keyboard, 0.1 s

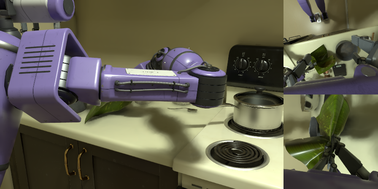R -80 331 1145, -69 60 41, 52 80 -30, 0. L -359 110 1069, 0 100 0, -86 0 52, 128. Camera 452, -1 29 96, 100 2 0

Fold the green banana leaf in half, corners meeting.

R> d7 f13 s4 k1 l2
